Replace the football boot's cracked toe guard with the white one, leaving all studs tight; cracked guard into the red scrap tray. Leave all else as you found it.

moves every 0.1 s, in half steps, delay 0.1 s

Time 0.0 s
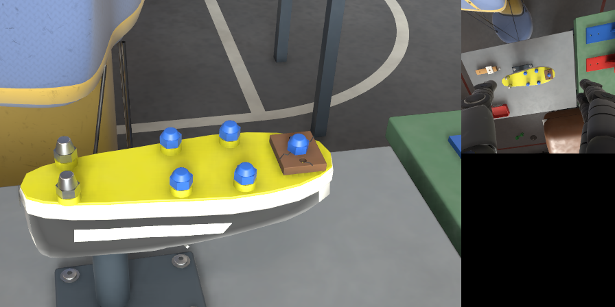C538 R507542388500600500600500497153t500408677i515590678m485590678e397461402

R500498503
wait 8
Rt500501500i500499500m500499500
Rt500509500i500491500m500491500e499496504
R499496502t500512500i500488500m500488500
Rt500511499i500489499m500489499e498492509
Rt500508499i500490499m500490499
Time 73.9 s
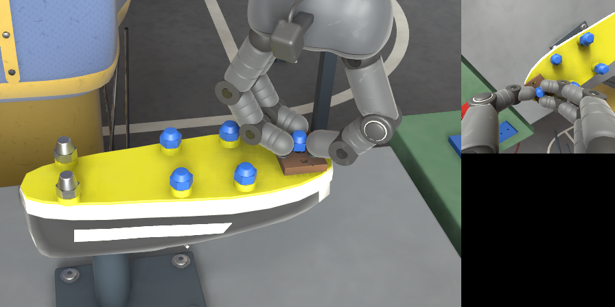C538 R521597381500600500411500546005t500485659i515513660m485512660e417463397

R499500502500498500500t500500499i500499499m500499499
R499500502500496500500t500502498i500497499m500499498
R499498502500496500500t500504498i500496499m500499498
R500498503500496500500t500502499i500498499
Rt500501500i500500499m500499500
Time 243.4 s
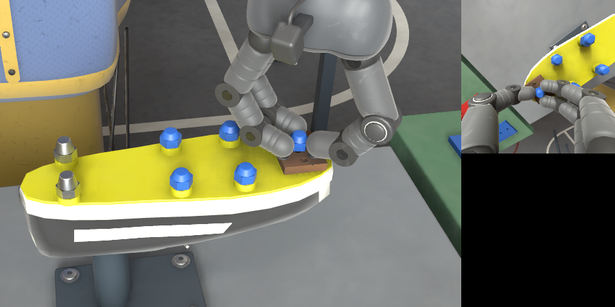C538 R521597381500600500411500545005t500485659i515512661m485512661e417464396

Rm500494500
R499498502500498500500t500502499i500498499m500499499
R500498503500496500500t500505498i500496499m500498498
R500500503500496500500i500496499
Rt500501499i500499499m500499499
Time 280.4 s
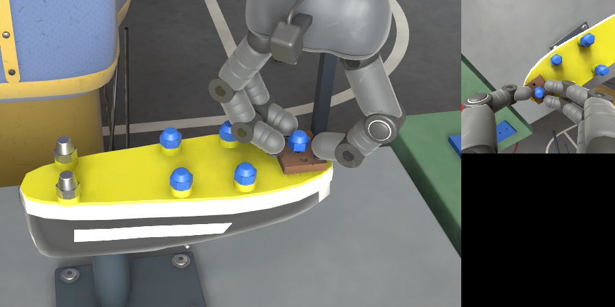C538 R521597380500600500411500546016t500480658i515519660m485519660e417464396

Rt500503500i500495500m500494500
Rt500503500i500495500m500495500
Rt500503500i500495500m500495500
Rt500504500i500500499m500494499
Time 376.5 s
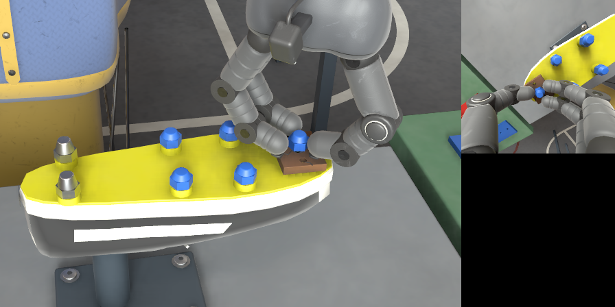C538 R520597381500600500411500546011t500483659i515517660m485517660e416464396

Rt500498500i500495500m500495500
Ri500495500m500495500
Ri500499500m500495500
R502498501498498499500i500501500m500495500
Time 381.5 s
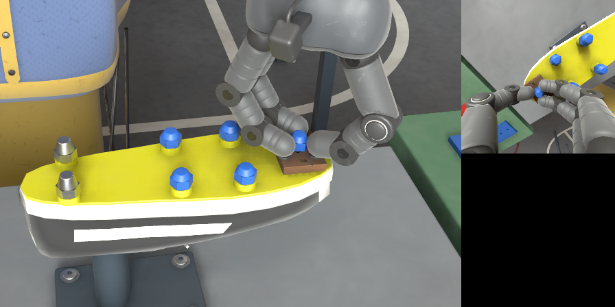C538 R520597381500600500411500546006t500482659i515510660m485511661e417464396

R500498500500496500500t500505498i500497498
Rt500502499i500500499m500499499
Rt500497500i500506500m500505500
Rt500493501i500509501m500509500
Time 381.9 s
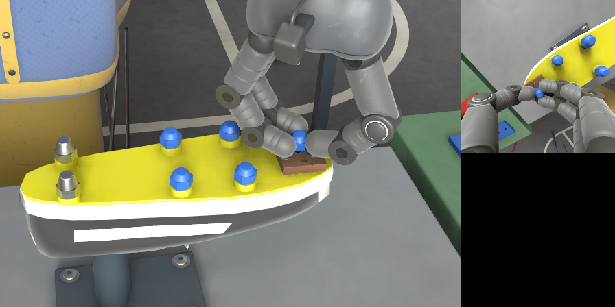C538 R521597381500600500410500543004t500485658i515511660m485511660e417464396

Ri500509501m500509500
Rm500507500
Rm500503500
Rm500501500
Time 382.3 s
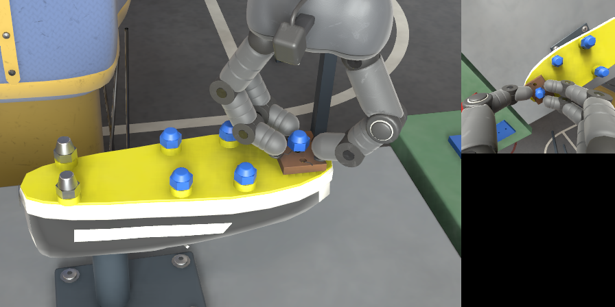C538 R521597380500600500410500543019t500478659i515520660m485520660e417464396

Rm500499500
R500498503
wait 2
R499498504500502500500
R499498504498504499500t500504499i500495499m500496500
R500498503498504499500t500505499m500495500
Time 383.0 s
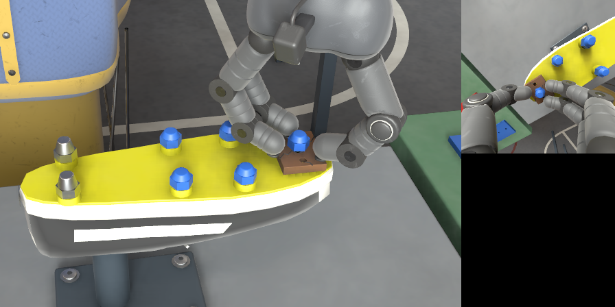C538 R521597381500600500410500544020t500478659i515521661m485520660e417464396

R500498503500502500500t500505500i500495500m500495500
Ri500495500m500495500
Rt500503500i500495500m500495500
Rt500503500i500495500m500495500
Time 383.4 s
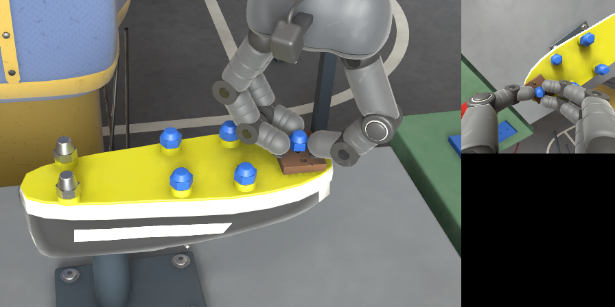C538 R521597381500600500411500546010t500483659i515515660m485515660e417464396

Rt500504500i500495500m500495500
Rt500499500i500501500m500495500
Rt500500499i500499499m500499499
R500498503500498500500t500502498i500497498m500499498
R500498503500496500500t500504498m500499498
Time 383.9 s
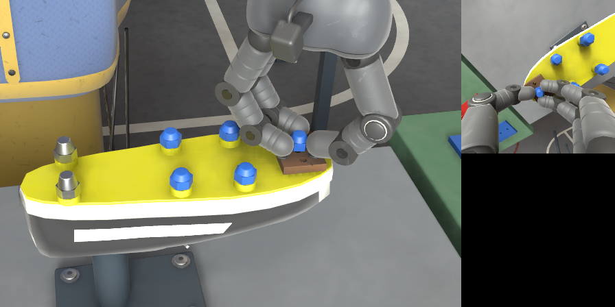C538 R521597381500600500411500545005t500484659i515512660m485511660e417464396

R500498503500496500500t500503499i500498499
Rt500501500i500499500m500499500
Rt500498500i500501500m500501500
Rt500497500i500503500m500502500
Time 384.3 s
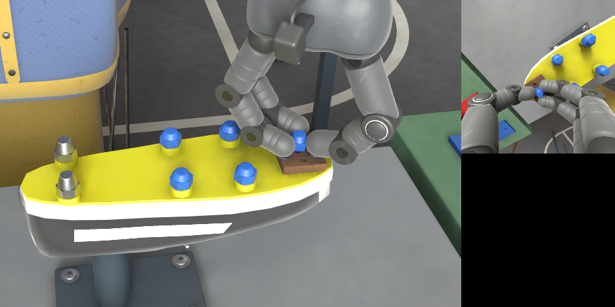C538 R521597381500600500410500543005t500484659i515512660m485511660e417464396

Rt500496500i500504500m500504500
Rt500495500i500505500m500505500
Ri500508500m500508500
Ri500505500
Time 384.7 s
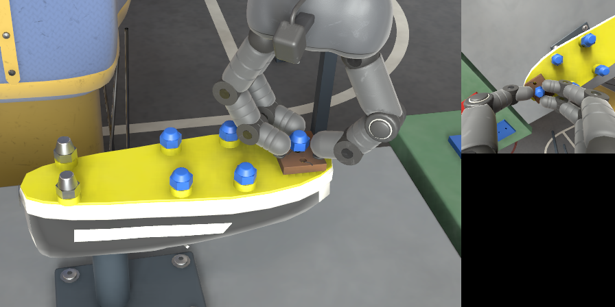C538 R521597381500600500410500543016t500479659i515518660m485516660e417464396

hold
hold
hold
R498498499500502500500
R498498499500506500500t500506500i500495500m500496500
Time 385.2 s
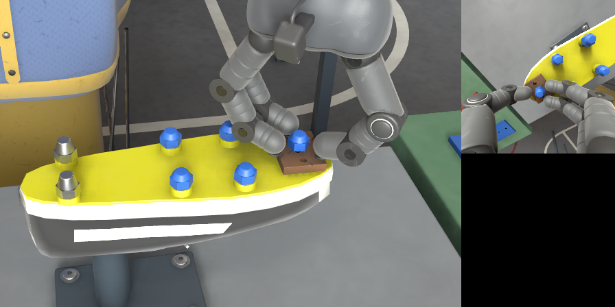C538 R521597381500600500410500544020t500478659i515521660m485521660e417464396

Rm500495500
Ri500495500m500495500
Rt500504500i500494500m500495500
Ri500495500m500495500
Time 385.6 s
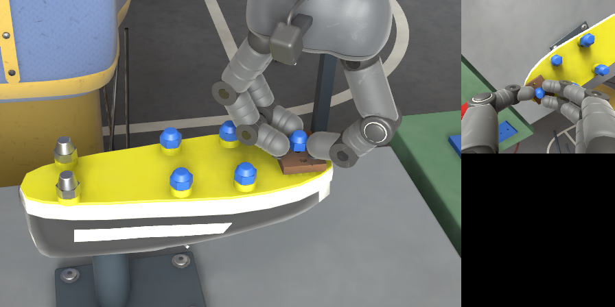C538 R521597380500600500411500546010t500484659i515516660m485516660e417464396

Rt500498500i500494500m500495500
Ri500494500m500495500
Ri500499500m500494500
Rt500501500i500499499m500497499
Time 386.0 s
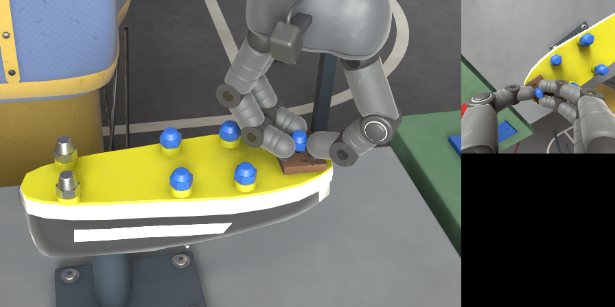C538 R520597381500600500411500546006t500482659i515510661m485512661e417464396

R502498501500498500500t500503499i500498498
R502498501500496500500t500505498i500496498m500497498e503498505
R502498501500496500500t500504498i500497498m500497498
Rt500500499i500499500m500499500
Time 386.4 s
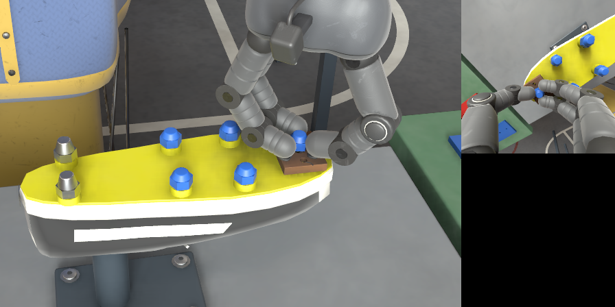C538 R520597381500600500410500544004t500484658i515510660m485511661e417463397

R500498500500498500500t500498500i500501500m500501500
Rt500496500i500503500m500502500
Rt500495501i500504500m500504500
Rt500495500i500505500m500504500
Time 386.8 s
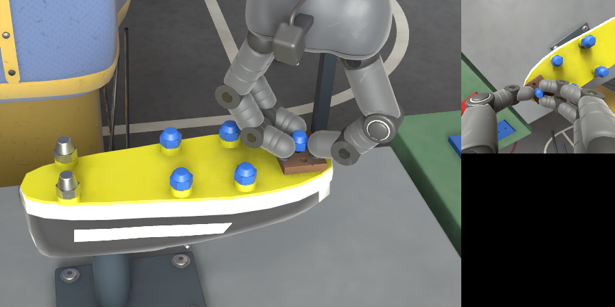C538 R521597380500600500410500543010t500481659i515512660m485513661e417463397

Rt500496500i500510500m500510500
Rt500499500i500507500m500509499
Rm500508499
Rm500501500
